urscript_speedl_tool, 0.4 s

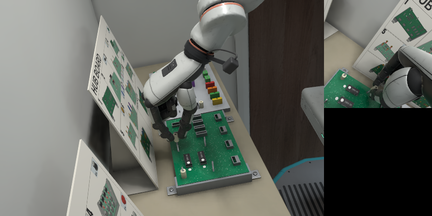R -51 487 591, 0 100 0, -100 0 -10, 0, tips 21 51 176, 23 79 178, 9 64 89, -14 61 79, -31 60 72. Camera 561, -10 57 82, 99 17 0

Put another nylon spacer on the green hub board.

speedl(in_tool([0.000, -0.001, 0.007, -0.01, -0.02, 0.00]), a=5)
rq_move(255)
set_thumb([0.000, 0.000, 0.000])
set_index([0.000, 0.000, 0.000])
set_middle([0.000, 0.000, 0.000])
set_ring([0.000, 0.000, 0.000])
set_little([0.000, 0.000, 0.000])
